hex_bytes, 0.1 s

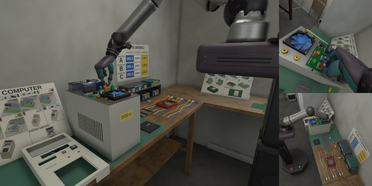R -164 147 737, 5 100 0, -67 3 -74, 3, tips 16 33 124, 16 58 125, 7 45 63, -10 42 56, -22 42 51. Base. Camera 422, 0 26 97, 100 0 0

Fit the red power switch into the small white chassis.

7FE802824800800800FFF800800800800800800800800800800800800800800800800800800
